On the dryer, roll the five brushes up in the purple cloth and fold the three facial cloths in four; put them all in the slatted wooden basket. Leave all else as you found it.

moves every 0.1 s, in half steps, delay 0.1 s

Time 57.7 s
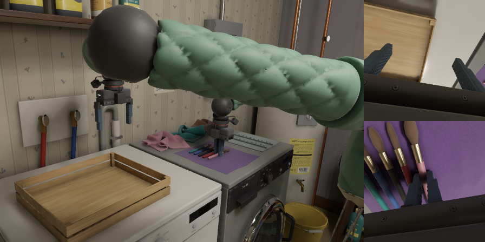C514 R543609527500600500573500431011e639516600 L442566482500600500568500574110e478496360

hold
R503498500
hold
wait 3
R503478500 L516504509500508500495
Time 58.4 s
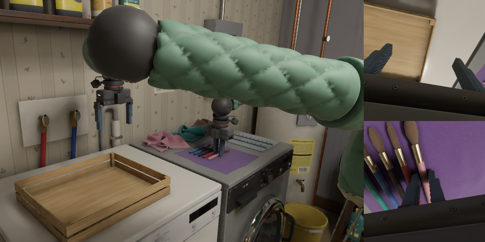C514 R543609528500600500572500431017e639516600 L442566482500600500568500574110e478496360

R503462500 L527510520500518500490
R501458501 L536514526500524500500
R503466503 L538514527500524500494
R503478506 L538514527500526500500
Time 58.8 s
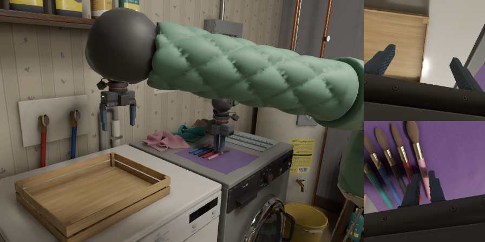C514 R543602528500600500573500431017e640513601 L447569486500600500576500564094e478497363

R503488508 L538514530501528501494e493504543
R500492514 L542514531501530501500
R501492520500500500503 L545512534500532500494
R502494527e504498501 L548514534500536500500
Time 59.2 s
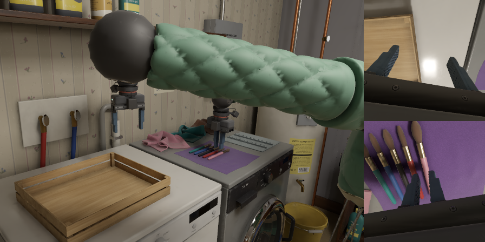C514 R542600530500600500573500431017e642512601 L455572492500600500588500548082e477497369

R501494531 L546514535500536500493
R500494535 L548512537500538500500
R498494537 L548512537500538500494e494506553
R500494541500502503500 L549514538500538500500e495508555
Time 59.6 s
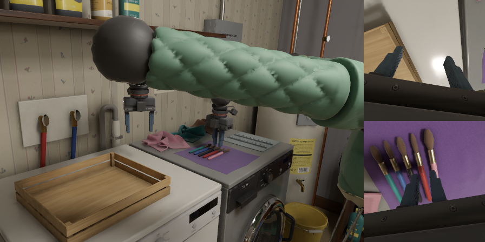C514 R542600536500600500573500431020e645511603 L464576499500600500597500523069e476498375

R498494542 L549514538500538500493e496508554
R500494544500500500503 L551514537500540500500e496512554
R498496545 L552512538500540500494e497510555
R498494545 L548512537500538500500
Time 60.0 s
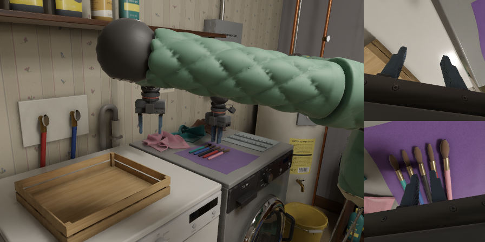C514 R541599545500600500572500431020e649511604 L473579507500600500600500495056e475498383

R498496545 L549516538500538500494
R498494545501502501500 L548516537500536500500
R498496542 L548516537500536500494
R500496538 L543514536501532501500e502510557
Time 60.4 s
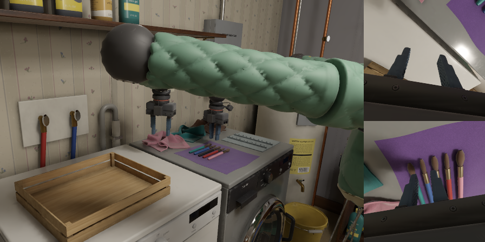C514 R540599555500600500572500430023e653511605 L483583515500600499595500469044e475501392

R498496537500500500503 L545516534501530501495
R498496534 L542518531500528500500
R498498528 L542520531500528500496
R498498523 L536520529500524500500
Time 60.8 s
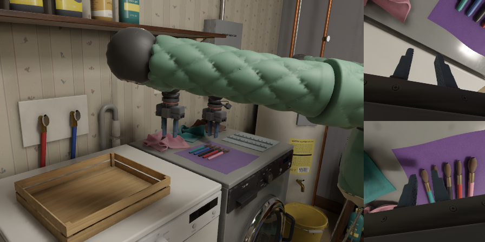C514 R540598562500600500572500430026e655512606 L491587522500600500586500449035e476502401

R498498520 L535520527500520500496
R498498514 L533522526500516500500e504518548
R498502511 L533526526501516499496e506516549
R497506509 L532530527500514500500e506522549
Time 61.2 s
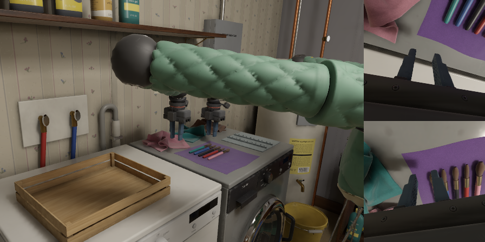C514 R539599566500600500572500430026e656512606 L498593528500600500578500437027e476504408

R499512507 L528532523500512500500e506528547
R499512504 L525530521500510500500
R500512503 L516528512500508500500
R500510500 L511524505
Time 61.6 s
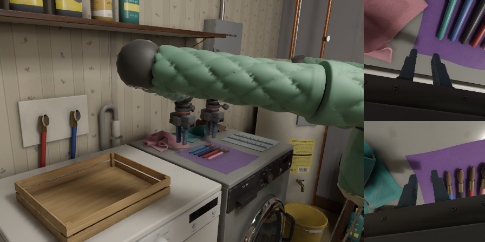C514 R538601568500600500572500430026e655513606 L503600533500600499572500431027e477508415

R501512499 L506520500
R501512499 L501518499
R501510499 L500518497
R501510499 L501516499
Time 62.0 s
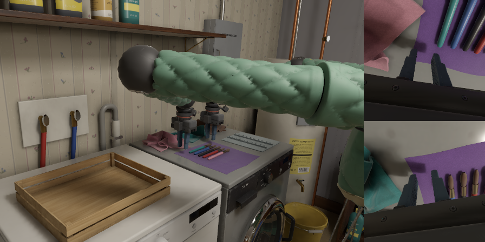C514 R538604568500600500572500430026e655515606 L504604533500600499572500430027e477510416

R501512499 L501514499
R501512499 L501510499
R501510499 L501508499
R501506499 L501504499
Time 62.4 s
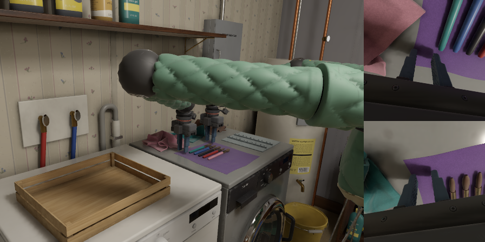C514 R538607568500600500572500430026e654517606 L504608533500600499572500430027e477512416

hold
hold
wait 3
R500498497e483500495 L501494496
Re486504498 Le503500511
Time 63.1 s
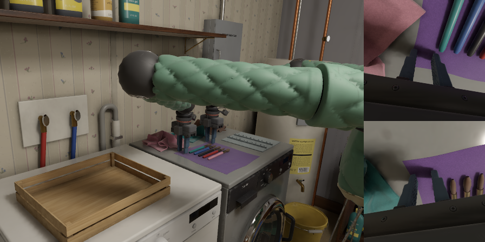C514 R538608568500600500572500430026e654516606 L504608533500600500572500430027e477512416

R500496497
hold
hold
hold
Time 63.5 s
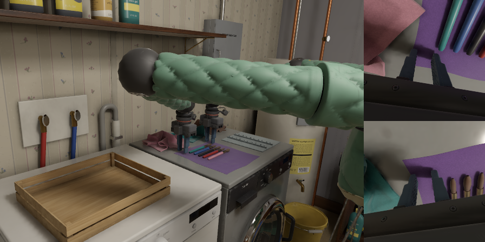C514 R538608568500600500572500430026e654516606 L504608533500600500572500430027e477511416

R501500499 L501498499
R501502499 L501502499
R501504499 L501504499
R501504499 L501504499
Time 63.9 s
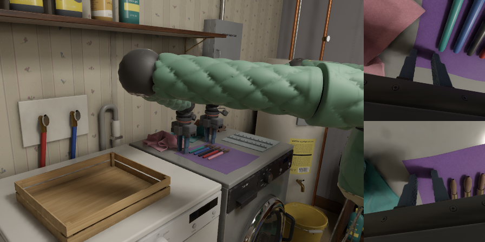C514 R538609568500600500572500430026e654517606 L504609533500600500572500430027e477511416

R501504499 L501502499
R501504499 L501502499
L501502499
L501504499
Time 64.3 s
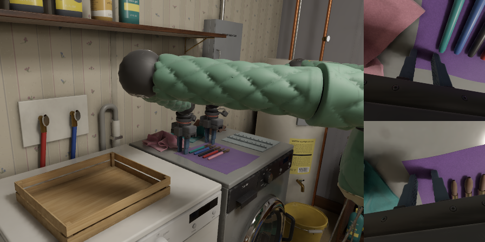C514 R538609568500600500572501430026e653517606 L504609533500600500572500430027e477512417

L501504499500500500497
L501504499500500500496
L501504499500500500509
hold
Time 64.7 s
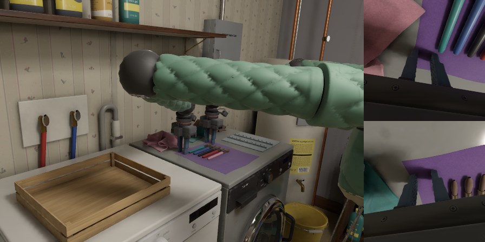C514 R538609568500600500572500430026e653517606 L504609533500600500572500430023e477512417

hold
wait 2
R503504497500500500495 L503504497500500500495
R504504496 L504504496
R505502494500500500496 L505502494500500500490
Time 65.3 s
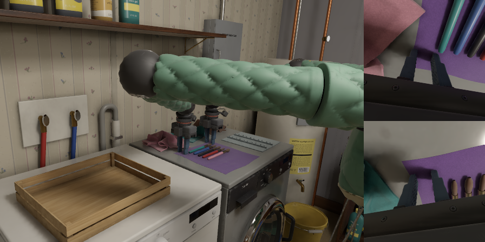C514 R538609568500600500572500430021e653517606 L504609533500600500572500430025e477512416

R505502494 L505502494
R507502496500500500495 L505502494500500500496
R508502494 L507502493
R508502494500500500494 L507502493500500500494
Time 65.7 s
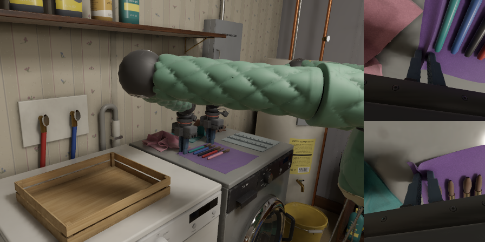C514 R538609567499600500572501430012e654517606 L505609533499600500572500430012e477512416

R507504493500500500494 L507502493500500500494
R507502493500500500495 L507502493500500500495
R507502493 L507504493
R505504494
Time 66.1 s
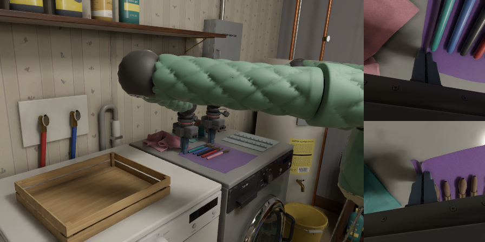C514 R539609566499600501572501430002e655517606 L506609532499600500572501430002e477512415

hold
L503502497
hold
hold
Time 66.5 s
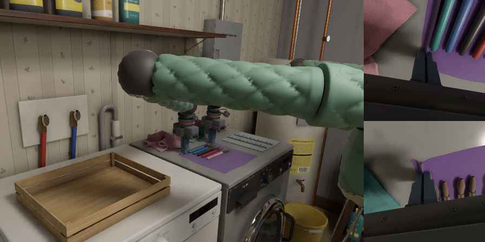C514 R540609566499600501572501430002e655517606 L506609531499600500572501430002e477512415

R507492496500500500500 L505492494
R510482493501500501500 L508482491503500503500
R511474491504500504500 L510476490504500504500
R511474488506500505500 L510474490506500505500
R511478488506500505500 L510478490507500507500
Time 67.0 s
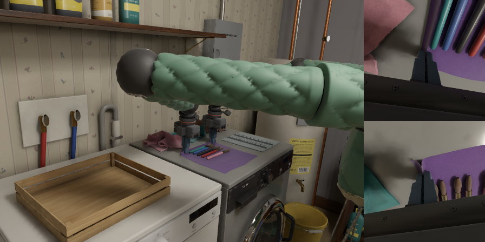C514 R541606565497600502572503430002e657515606 L507607530498600502572503430002e476510412

R511480491506500508500 L510482490507500507500
R511482491507500510500 L510484490507500510500
R511484491509500511500 L512484490509500511500
R512486490512500511500 L512484490510500512500
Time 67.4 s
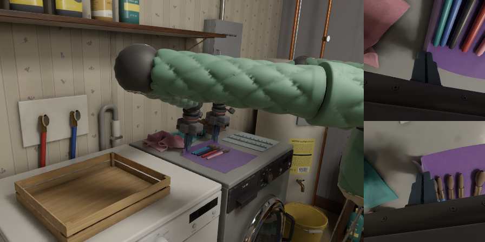C514 R543603563491599507571511431002e660513607 L509603528492599508571511431002e476508409

R514488488512500511500 L512486487510500512500e500490494
R514490488512500511500 L512490487510500512500
R512492490512500511500 L512492487510500512500
R512494490512500511500 L512496487510500512500
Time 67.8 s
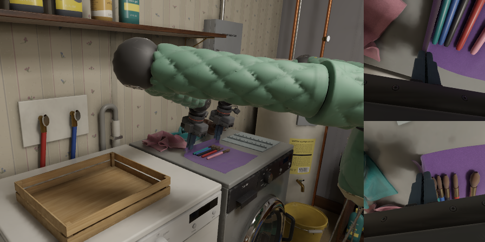C514 R545601561484598515570522432002e663512608 L511601526484597515570522432002e476505407

R514496488510500512500e503500500 L514498488512500511500
R514498485510500512500 L514498488510500510500
R514498485510500510500 L514496485509500511500
R517500485510500510500 L515498484510500512500
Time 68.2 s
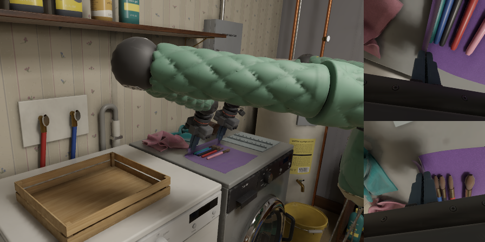C514 R548601559475594522568533434002e665511608 L514601524476595522568533434002e476505404

R517498485509500511500 L515498487510500512500
R517498485510500512500 L517500485509500511500
R517498485512500511500 L517498485509500511500e499506501
R518500484512500511500 L516500483510500512500e499506501
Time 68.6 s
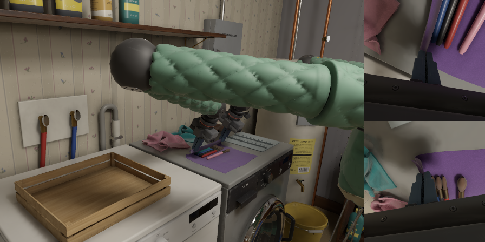C514 R551601556468591528565542437002e667513609 L517601521469591528565542436002e475506403

R517500485510500510500 L515500484510500510500
L511500488507500507500
R504498496503500503500
hold
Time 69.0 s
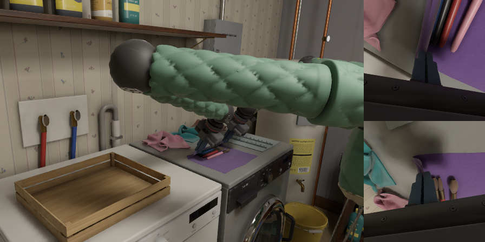C514 R553601554464587533562549439002e668514609 L519601519464587534562550439002e475507402

hold
R508500494504502504500 L507498496503500506500
R512502490507502507500 L512500490507500510500
R515504487510500510500 L515502487509500511500
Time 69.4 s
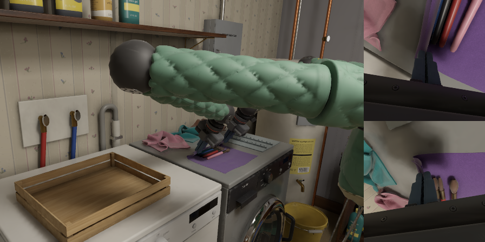C514 R554602553462586535561551440002e668515609 L520602519462586535561552440002e475508403

R514502488509500511500 L514502488509500511500
R512504490509500511500 L512504490507498510500
R512504490510500510500e493514499 L511504488507498510500
R511504488510500510500e490510499 L510504490510500510500
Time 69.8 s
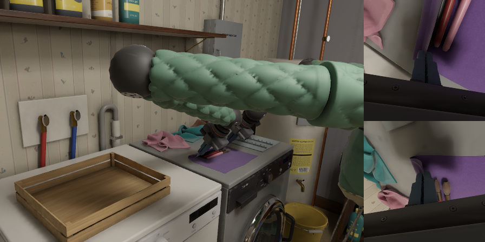C514 R556603551456580540557559443002e669518609 L523603516456580539557559443002e475511403

R511504488509500508500 L511504488510500510500
R510504490509500508500 L510504490507500510500
R511504491507500510500 L511504491507500510500e499512510
R510506493507500510500 L510504493509500508500e500514508
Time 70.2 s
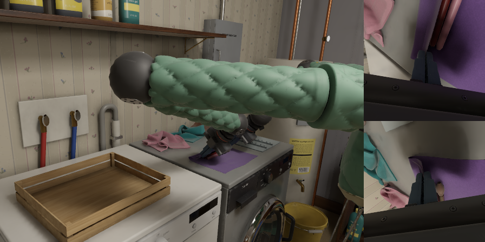C514 R558604549451575545553566447002e668520609 L524604515451575544553566447002e475514404

R510504493506500508500 L510504493509500508500e500514508
R507502493506500505500 L505502494e500512506
hold
hold
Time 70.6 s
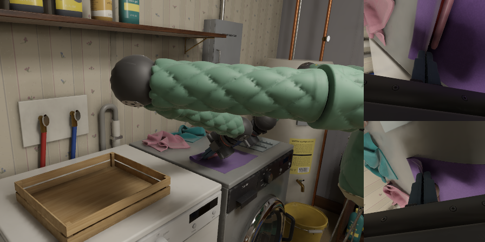C514 R560605548447571547550571450002e668522609 L526605514448571547550571450002e475515405

L501498499
hold
hold
hold
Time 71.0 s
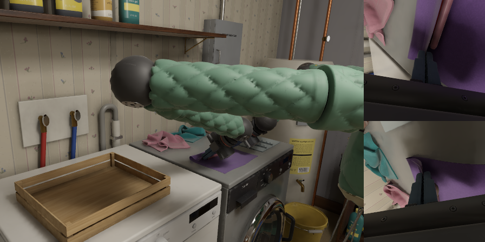C514 R560605548447571547550571450002e668522609 L526605514448571547550570450002e475515405

L501500499
hold
hold
hold
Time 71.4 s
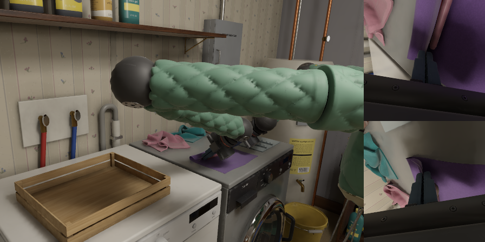C514 R560605548448571547550571450002e668522609 L526606514448571547550570450002e475516405

hold
hold
hold
hold
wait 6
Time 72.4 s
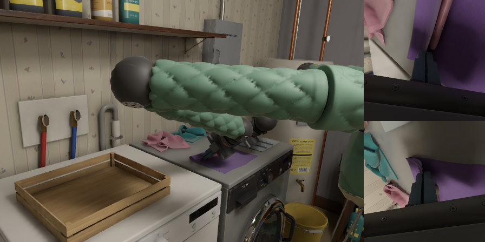C514 R560605548448571547550571450002e668522609 L526606514448571547550570450002e475516405

hold
hold
hold
hold
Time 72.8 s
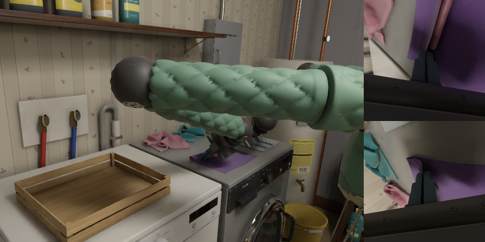C514 R560605548448571547550571450002e668522609 L526606514448571547550570450002e475516405

hold
hold
hold
hold
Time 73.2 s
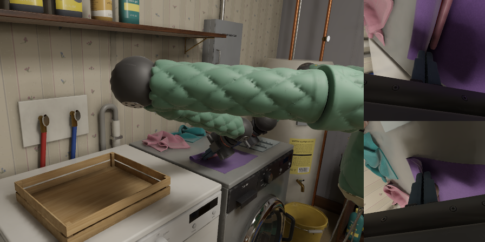C514 R560605548448571547550571450002e668522609 L526606514448571547550570450002e475516405

hold
hold
hold
hold
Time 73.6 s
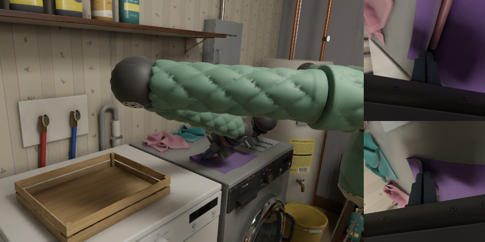C514 R560605548448571547550571450002e668522609 L526606514448571547550570450002e475516405

hold
hold
hold
hold
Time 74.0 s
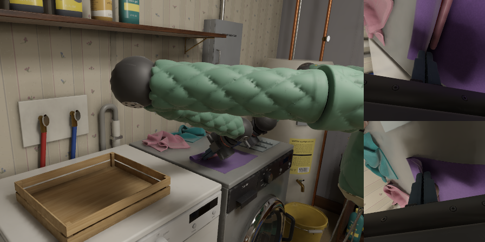C514 R560605548448571547550571450002e668522609 L526606514448571547550570450002e475516405

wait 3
R501498499500500500510 L501496499500500500510
R501498499500500500511 L503496497500500500511
L501494496
L501496496500502503500
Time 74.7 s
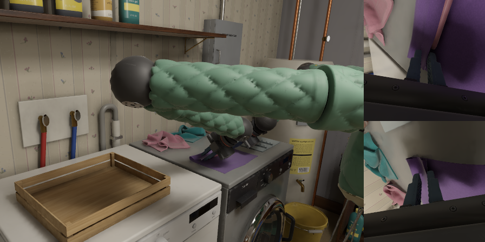C514 R560605548448571547550571450013e668522609 L526605513448571547550570450013e475516404

R501498496501500499500
L503498497500500500500
hold
hold
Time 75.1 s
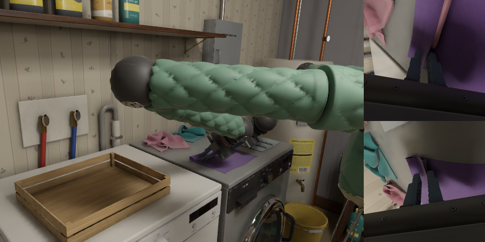C514 R560605548448571548550570450013e667522609 L526605513448571547550571450013e475515404

hold
R507498496 L507498496
R511498491 L511500491
R515498487497502500500 L515500487499500499500
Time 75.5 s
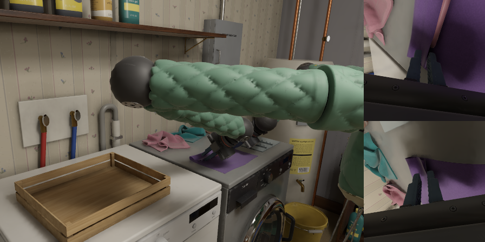C514 R561606547448571548550570450013e668523609 L527605512448571547550571450013e475516404

R515498487 L515500487
R517498485497500497500 L517498485498500496500
R516496483 L517496485
R516494483497500497500 L518494484497500497500
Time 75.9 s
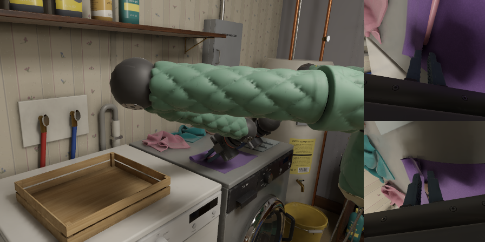C514 R564605545449573546551569448013e668523609 L530606510449572547551569449013e475517404

R516494483496500496504 L518494484496500496505
R517488485493500490500e501482501 L517488485491500492500e500480500
R515480487488500486509 L515480487488500486512e501470496
R514470488484500482500 L512470490484500482500e501464490
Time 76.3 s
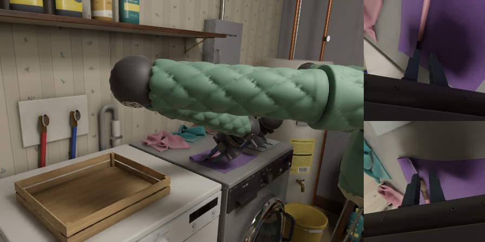C514 R567603542454578543555563445025e669520609 L533603507454578543555563445025e475513403

R510470490482500481509 L508470488482500481505
R503468494481500479500 L501468490482500481500
R496472499480500478513 L494470489481500479504
R489474503480500478500 L485472483481500479500
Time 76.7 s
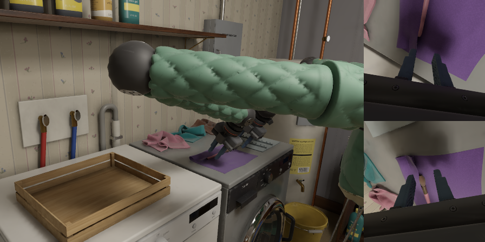C514 R567598541466589531563546438047e671513609 L533598505465588532563547438034e475506399

R485476505478500477515 L478472477482500481504
R479474508477500475500e487474496 L469472468482500481500
R473476511477500475518 L462474464481500479500
R465478514478500474500 L455474460481500479500
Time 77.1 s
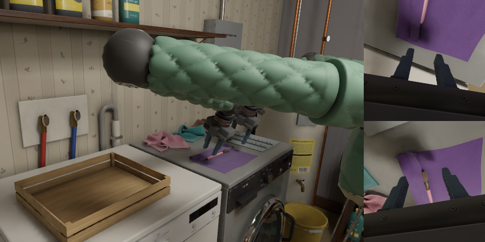C514 R563593543482597516569525432080e669508608 L527593499478596520568529433038e475501387

R464480515478500474500 L452476463482500481500e503488445
R478486509485500483500 L468482475490500488500
R494492503 L490492490496500496503
hold
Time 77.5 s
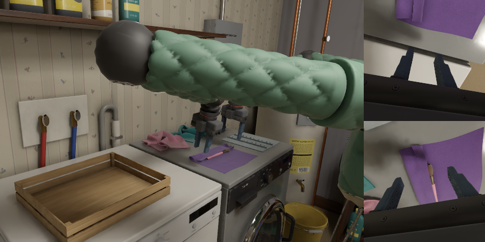C514 R558591545494600506571509430080e665507608 L520590494488598512570517431039e475499378

hold
hold
hold
hold
